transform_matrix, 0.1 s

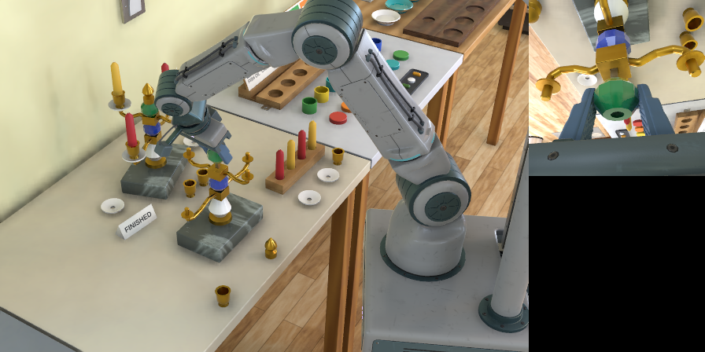R 487 -156 215, -25 -40 -88, 84 -54 1, 40. Base. Camera 233 1153 1153, 9 -79 -60, -99 -11 -1
matrix: 0.479 0.840 -0.254 0.487 0.737 -0.542 -0.403 -0.156 -0.476 0.006 -0.879 0.215; gripper: 0.040
base: 0.000 0.000 0.000

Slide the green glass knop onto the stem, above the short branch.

matrix: 0.479 0.841 -0.253 0.487 0.738 -0.542 -0.403 -0.156 -0.476 0.007 -0.880 0.200; gripper: 0.037
